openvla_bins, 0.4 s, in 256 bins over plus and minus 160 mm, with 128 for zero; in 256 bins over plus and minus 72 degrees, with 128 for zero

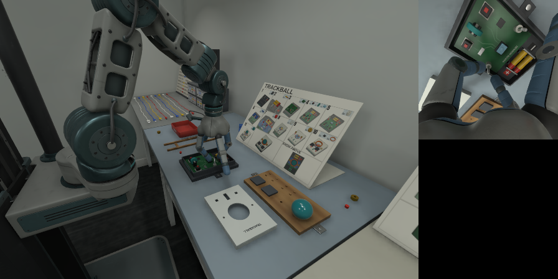R 18 59 685, 3 89 45, 95 -15 26, 20, tips 0 -19 157, 122 0 140, 0 19 157, -121 0 141. Base. Camera 1224, -2 -89 -45

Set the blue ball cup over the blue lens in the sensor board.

128 122 125 128 128 128 31 128 128 128 129 128 127 128 128 128 127 128 127 128 128 128
